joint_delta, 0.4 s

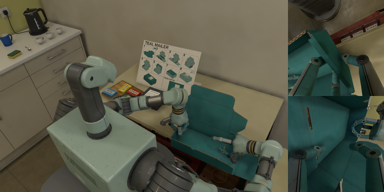R joints 35 28 -26 65 130 -97 -34, 540 -138 46, 3 90 -43, 38 39 84, 71, tips 0 -38 145, 40 24 146, -39 25 147. L joints 51 16 -58 97 105 -137 33, 472 50 46, 0 -4 -100, -14 99 -4, 3, tips 0 15 143, 4 -4 142, -6 -4 142. Torso joints 398. Base. Camera -177 -408 951, 53 56 -63, 66 -74 -11

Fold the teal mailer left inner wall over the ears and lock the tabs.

R495493502479495495479509t500477501i500500500m508493499 L512505496503516496510520t500478487i473517475m528517475 B500500500
